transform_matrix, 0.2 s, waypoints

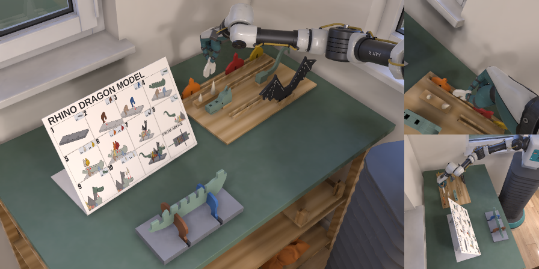R 400 -736 150, 0 0 -100, 56 -83 0, 0, tips 15 36 124, 16 56 125, 6 44 71, -10 40 63, -21 39 57. Base. Camera 763 627 1152, -18 -70 -70, -98 22 3
matrix: 0.825 0.565 -0.003 0.400 0.565 -0.825 0.001 -0.736 -0.002 -0.002 -1.000 0.150; gripper: 0.000; thumb: 0.015 0.036 0.124; index: 0.016 0.056 0.125; middle: 0.006 0.044 0.071; ring: -0.010 0.040 0.063; little: -0.021 0.039 0.057
base: 0.000 0.000 0.000

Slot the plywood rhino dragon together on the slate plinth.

matrix: 0.758 0.653 -0.008 0.419 0.653 -0.758 0.007 -0.690 -0.002 -0.010 -1.000 0.180; thumb: 0.015 0.039 0.123; index: 0.016 0.054 0.125; middle: 0.006 0.043 0.071
